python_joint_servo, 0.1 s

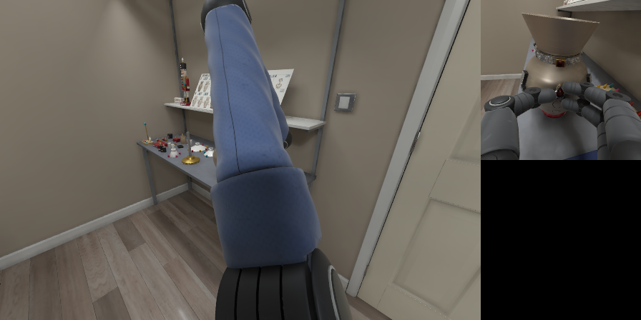R joints 153 35 95 118 65 -36 -131, 393 -989 917, 70 -61 -37, -65 -76 4, 9, tips 0 -19 159, 15 12 160, -15 12 161. Torso joints 431. Base. Head -72 22. Camera 81 -96 1284, 28 -88 -39, -95 -31 0
arm.servo_j([2.665, 0.612, 1.666, 2.060, 1.139, -0.623, -2.292])
arm.gripper.move(0.009)
arm.move_thumb(0.000, -0.019, 0.159)
arm.move_index(0.015, 0.012, 0.160)
arm.move_middle(-0.015, 0.012, 0.161)
torso.move(0.431)
base.move(0.000, 0.000, 0.000)
head.move(-1.259, 0.390)

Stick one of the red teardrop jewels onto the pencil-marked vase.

arm.servo_j([2.663, 0.612, 1.668, 2.060, 1.137, -0.624, -2.291])
arm.gripper.move(0.000)
arm.move_thumb(0.000, -0.015, 0.157)
arm.move_index(0.015, 0.008, 0.158)
arm.move_middle(-0.015, 0.008, 0.159)
head.move(-1.258, 0.390)
